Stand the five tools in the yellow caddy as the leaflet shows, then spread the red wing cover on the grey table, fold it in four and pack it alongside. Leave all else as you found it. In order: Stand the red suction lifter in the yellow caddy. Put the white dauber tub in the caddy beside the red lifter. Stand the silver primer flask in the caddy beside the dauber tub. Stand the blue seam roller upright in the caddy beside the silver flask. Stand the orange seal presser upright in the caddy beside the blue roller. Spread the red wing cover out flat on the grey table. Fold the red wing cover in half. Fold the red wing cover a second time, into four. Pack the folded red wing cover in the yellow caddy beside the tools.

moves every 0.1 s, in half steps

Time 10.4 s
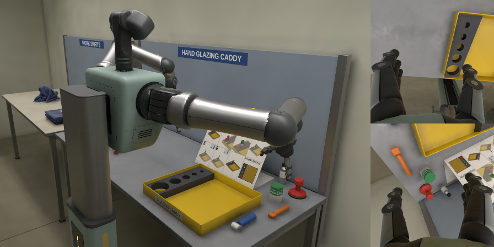C517 R595638551497589545456459580126t500425645i523574647m500574647r477574647e562566454 L480625638500600500564500423126t500576645i523426647m500426647r477426647e415527663

R497488506481488486500e518476538
R500488500481488486500e517474536
R504486498483490486500e515474532
R506484497483492486500e511472529 Le504502500
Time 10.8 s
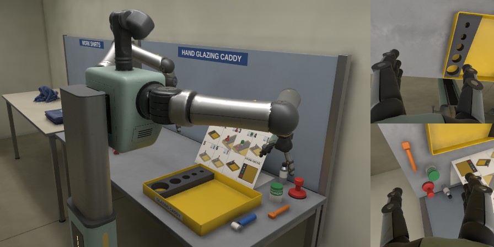C517 R596635551505595531444477580126t500425645i523574647m500574647r477574647e565561460 L480625639500600500564500423126t500576645i523426647m500426647r477426647e415527663

R507482495485492486500e510474525
R507482493485494486500e508476525
R509484491487494489500e506472523
R509484493489494489500e504474518
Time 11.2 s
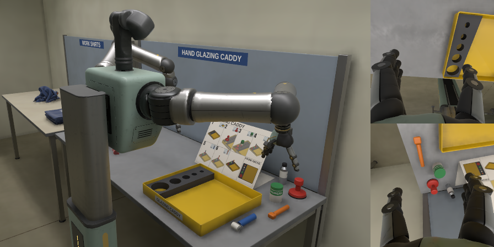C517 R598632549512597522439489579126t500425645i523574647m500574647r477574647e566555464 L480625639500600500564500423126t500576645i523426647m500426647r477426647e415527663

R507482493491496491500
R505486492491498491500
R505488492493498493500
R502490496496498496500e501488508
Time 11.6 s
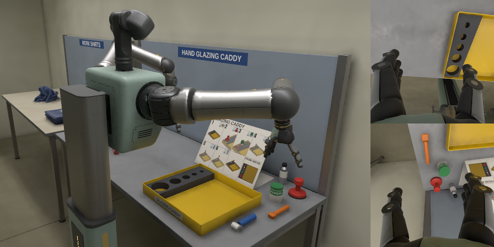C517 R601629548518597516437499577126t500425645i523574647m500574647r477574647e566552467 L480625639500600500564500423126t500576645i523426647m500426647r477426647e415527663

R502494496498500498500
R500496498498500498500
hold
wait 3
R496498498
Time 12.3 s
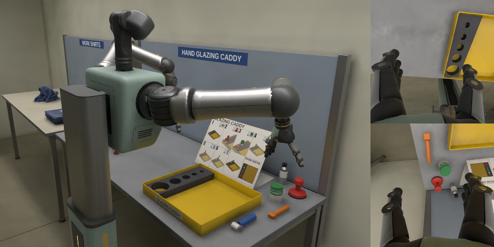C517 R601629548519597515436500577126t500425645i523574647m500574647r477574647e566550467 L480625639500600500564500423126t500576645i523426647m500426647r477426647e415527663

R494496497
hold
hold
R500500500
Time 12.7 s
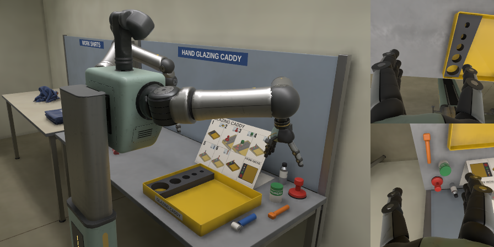C517 R601629547519597515437500577126t500425645i523574647m500574647r477574647e566550467 L480625638500600500564500423126t500576645i523426647m500426647r477426647e415527663

R505504507t500504500i500496500m500496500r500496500
R513512515t500507500i500493500m500493500r500493500
R523520528502500498500t500510500i500490500m500490500r500490500
R534528542t500510500i500490500m500490500r500490500
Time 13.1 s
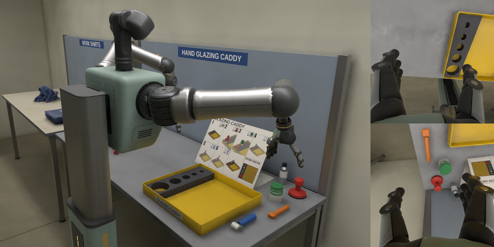C517 R604632551519597516437500577118t500431645i523567647m500567647r477567647e568551471 L480625638500600500564500423126t500576645i523426647m500426647r477426647e415527663

R540534546502500496500t500509500i500489500m500489500r500489500
R541536548t500508500i500489500m500489500r500489500
R541536548502500496500t500506499i500489499m500489499r500489499
R541536548502500496500t500506499i500489499m500489499r500489499
